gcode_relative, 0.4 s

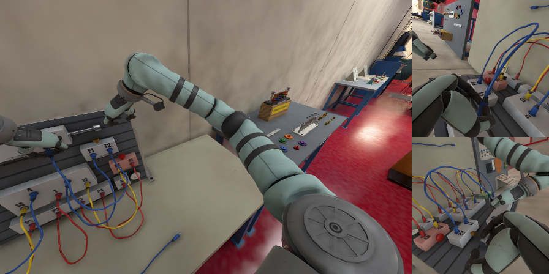R 585 -90 407, 57 -11 -81, -1 99 -14, 13, tips 14 21 91, 14 57 92, 5 36 62. L 601 103 354, 51 17 -84, -3 98 18, 2, tips 19 -28 91, 15 -47 91, 6 -38 52. Base. Head -38 31. Camera 108 -56 637, 64 -52 -57, -61 -79 5

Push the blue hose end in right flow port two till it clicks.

T1 G91 G1 X3.2 Y-10.8 Z16.4 A-1.5 B-0.2 C-0.4 S12.6
T2 G91 G1 X7.4 Y-12.9 Z2.4 A-0.2 B0.7 C0.3 S0.0
T2 M100 (thumb) 0.5 -4.2 -3.8
T2 M100 (index) 1.1 3.0 -2.2
